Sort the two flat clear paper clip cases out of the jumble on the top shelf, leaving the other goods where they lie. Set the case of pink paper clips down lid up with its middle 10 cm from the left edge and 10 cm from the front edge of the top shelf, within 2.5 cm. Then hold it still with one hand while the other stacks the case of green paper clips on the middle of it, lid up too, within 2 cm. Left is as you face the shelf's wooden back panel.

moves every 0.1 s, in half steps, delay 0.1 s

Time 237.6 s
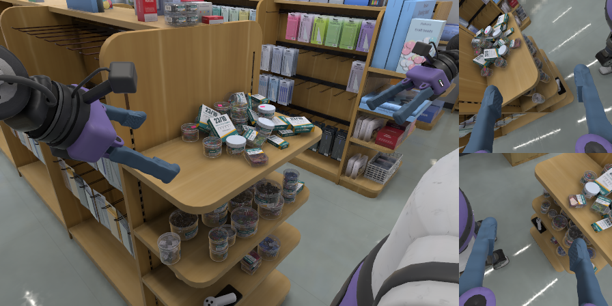C530 R590565409425565488494512599100e680587391 L477555345554558561554532422100e447579254

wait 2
R498502502498500500500
R497502505496502501500
R497504505496504501500e492508503
R493506507494504499500e491512508
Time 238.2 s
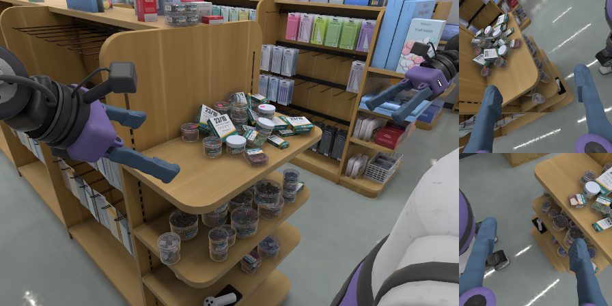C530 R590565409425565487495514599100e680587391 L477555345554558561554532422100e447579254

R491508510490504500500e488512510
R490510512488506500500e487514508
R486512513488508500500e485520509
R482514515486508500500e482518511
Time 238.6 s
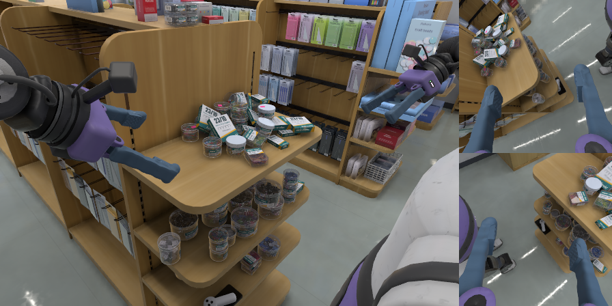C530 R587567411425564485499521598100e678590393 L477555345554558561554532422100e447579254

R480514516484508499500e478518516
R476516516482510499500e474520517
R472518515482510499500e472522517
R468520516481508497500e469520520
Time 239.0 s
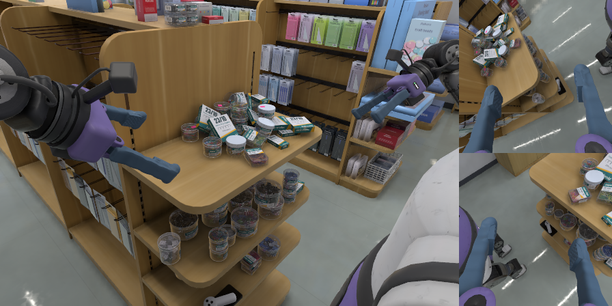C530 R583571415424562482506534594100e673594396 L477555345554558561554532422100e447579254

R464522514479508495500e465518522
R462522513479510494500e464518524
R457524511478510492500e460516527
R451524508480508491500e456514528
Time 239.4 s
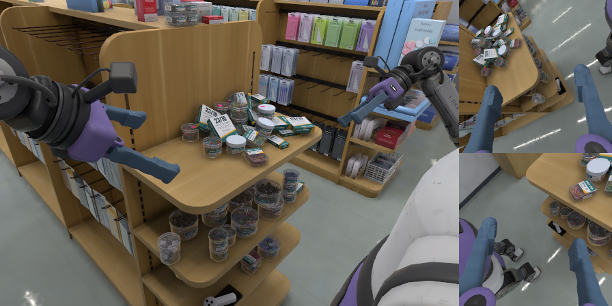C530 R573576418425562476514550585100e663599403 L477555345554558561554532422100e447579254

R448524507480508489500e452512528
R446524505482508487500e450508529
R443524502483508485500e450504531
R441524500485508484500e449500531
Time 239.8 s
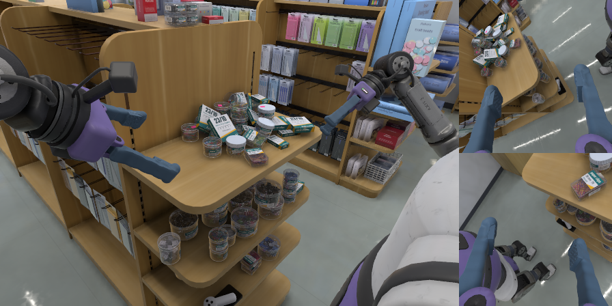C530 R562581420430565471523559577100e655600408 L477555345554558561554532422100e447579254

R441522498487508482500e447496531
R440522496491510481500e447490531
R440522494492510479500
R444522493494512479500
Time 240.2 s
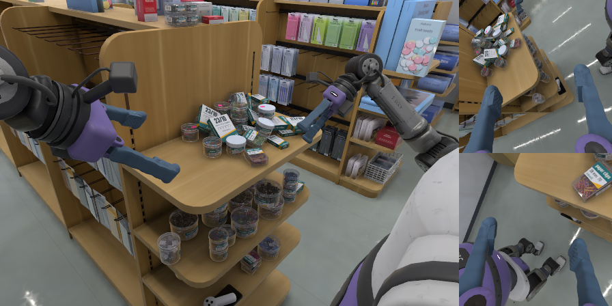C530 R549587419438572469537562569100e643599416 L477555345554558561554532422100e447579254

R447522497498512478500e452476528
R451522498502512477500e454468530
R453520500504514477500e456466528
R458518503506516479500e455464524
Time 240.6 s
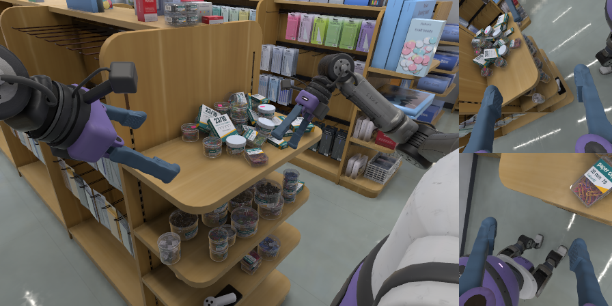C530 R537592418449582474554554565100e632593423 L477555345554558561554532422100e447579254

R463518506510518478500e463460523
R469518509513518480500e463458521
R472514515515518481500e467458518
R477512518515520481500e468456516
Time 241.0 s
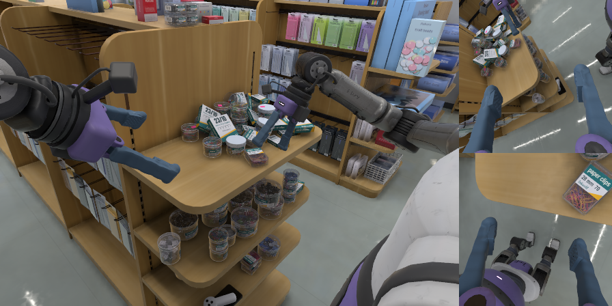C530 R529596420461591487570539560100e622585428 L477555345554558561554532422100e447579254

R481510521517520483500e474454515
R486508525518520485500e478456512
R491504528518520489500e481458509
R493502530518518489500e481460507
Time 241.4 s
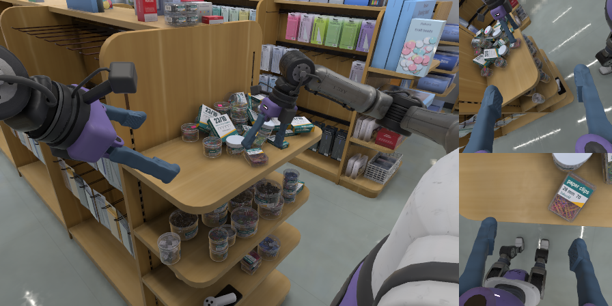C530 R525598426474596506584520550100e615572432 L477555345554558561554532422100e447579254

R495500531519518491500e481462505
R497498531517518491500e485460505
R501496530515516493500e492468503
R503494528515514495500e490470502
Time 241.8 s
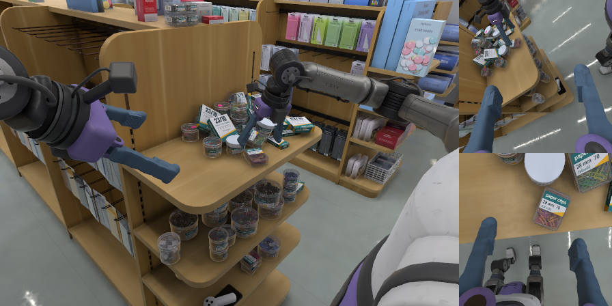C530 R525597433482596521591508540100e611564433 L477555345554558561554532422100e447579254

R502496524513512496500e492474501
R502496522511510496500e494478501
R501494518510508496500e496484501
R502496514508506499500e498486500
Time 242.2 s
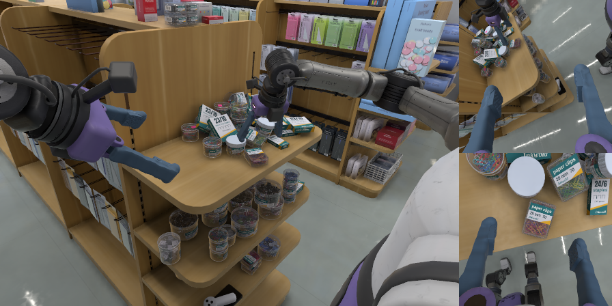C530 R525596438487594531594502534100e610560433 L477555345554558561554532422100e447579254

R501498508506504499500
R501498504
hold
hold
R500514500500500500466
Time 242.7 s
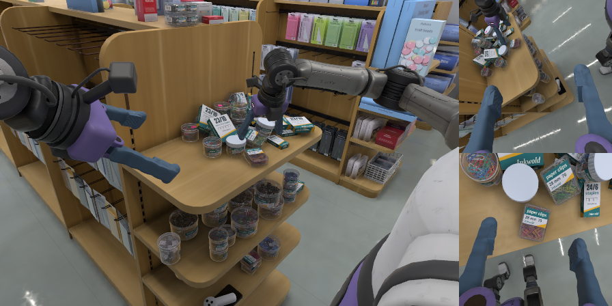C530 R526596439489593534595500532100e610558433 L477555345554558561554532422100e447579254

R500532500
R500550502
R499558506
R497556509
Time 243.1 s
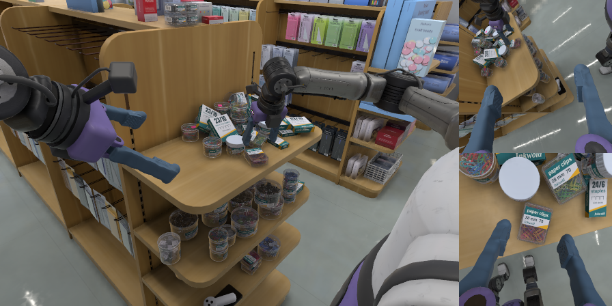C530 R526602440489593534595500532066e610561433 L477555345554558561554532422100e447579254

R496544511
R495532509
R497524509
R497518507
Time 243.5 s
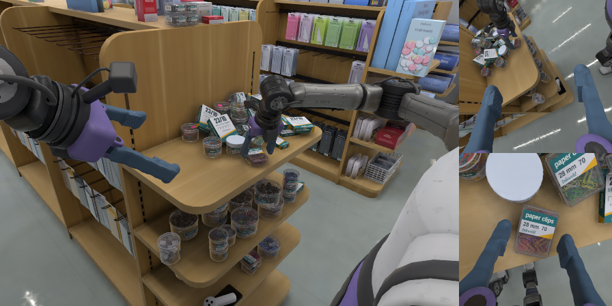C530 R525613442489593534595500531066e610565433 L477555345554558561554532422100e447579254

R499516506
hold
hold
R500500500
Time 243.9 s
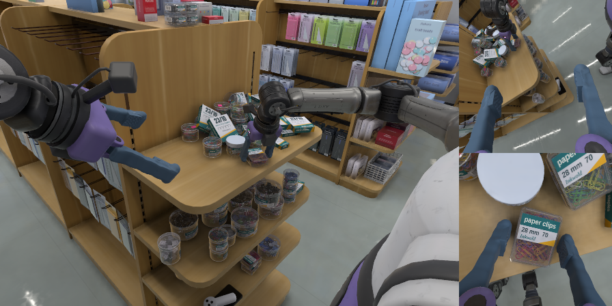C530 R525616443489593534595500532066e610567432 L477555345554558561554532422100e447579254

R500500500500502500485
hold
hold
hold
